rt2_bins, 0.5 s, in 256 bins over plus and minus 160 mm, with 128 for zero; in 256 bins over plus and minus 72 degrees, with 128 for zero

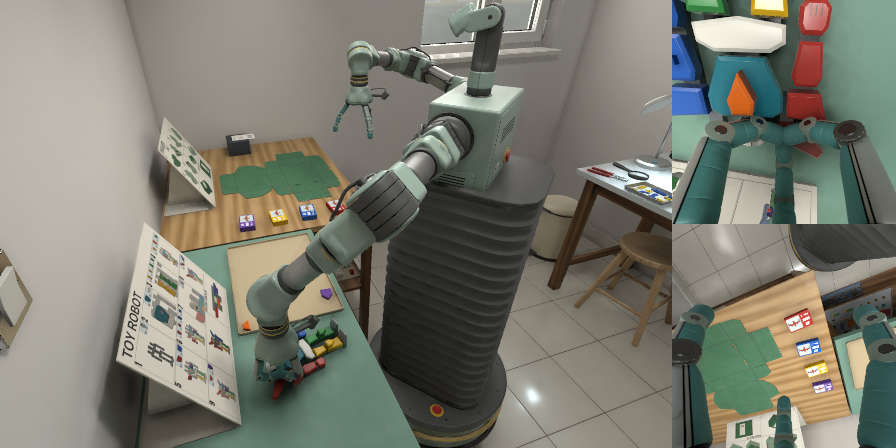R 441 -104 309, 0 0 -100, 0 100 0, 142, tips 0 -82 147, 71 41 147, -71 41 147. L 172 680 17, 1 0 -100, -99 -12 -1, 0, tips 0 5 131, 5 -3 131, -6 -3 131. Base. Camera -230 1049 748, 47 -70 -54, -83 -55 -1

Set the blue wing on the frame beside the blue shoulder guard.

0 128 129 128 128 128 128 0 128 128 128 128 128 128 128 128 128 128 129 155 128 128 128 225 128 128 128 128 128 128 128 128 128 128 128 128
